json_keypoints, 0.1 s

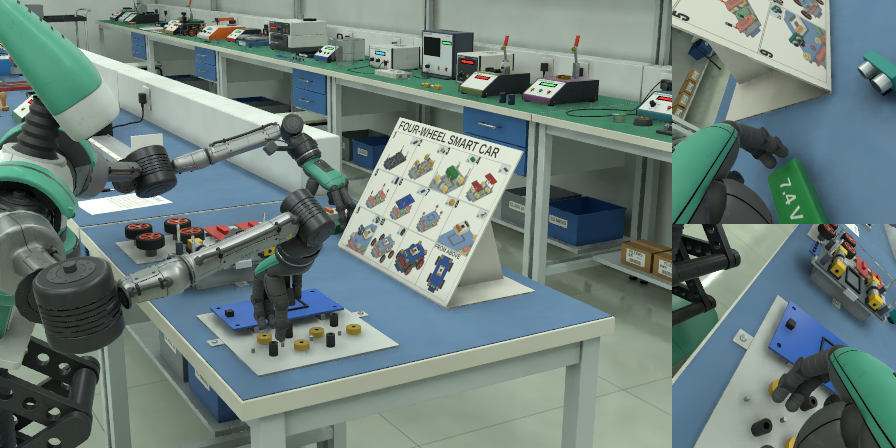R 471 -264 49, 0 0 -100, -25 97 0, 37, tips 15 21 125, 24 73 125, 6 73 125, -10 40 66, -22 39 59. L 666 414 22, 0 0 -100, -70 71 0, 84, tips 15 2 124, 24 -99 126, 7 -95 125, -10 -40 66, -21 -39 60. Base. Camera 335 -1601 583, 17 95 -27, 98 -18 -1
{"right": {"points": [471.7, -264.3, 168.6, 478.5, -291.8, 48.5, 464.2, -236.7, 48.6], "thumb": [14.9, 20.8, 124.8], "index": [23.6, 72.6, 125.2], "middle": [6.0, 72.9, 125.2], "ring": [-10.2, 39.9, 66.0], "little": [-21.7, 39.3, 59.1]}, "left": {"points": [666.0, 413.3, 142.4, 629.6, 450.7, 22.3, 703.0, 376.5, 22.4], "thumb": [15.0, 2.4, 124.3], "index": [23.6, -98.6, 125.6], "middle": [6.7, -95.4, 124.9], "ring": [-10.1, -40.4, 66.0], "little": [-21.5, -38.8, 59.8]}, "base": [0.0, 0.0, 0.000]}

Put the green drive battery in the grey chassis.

{"right": {"points": [471.7, -264.3, 168.7, 478.5, -291.8, 48.7, 464.2, -236.7, 48.7], "thumb": [14.7, 21.0, 124.8], "index": [23.6, 72.7, 125.2], "middle": [6.0, 73.1, 125.2], "ring": [-10.3, 39.9, 65.6], "little": [-21.5, 39.3, 59.1]}, "left": {"points": [666.2, 413.4, 135.9, 633.1, 447.5, 15.8, 700.1, 379.7, 15.9], "thumb": [15.0, -2.6, 124.3], "index": [23.6, -94.6, 125.6], "middle": [6.7, -89.4, 124.9], "ring": [-10.1, -40.4, 65.3], "little": [-21.2, -39.5, 59.4]}}
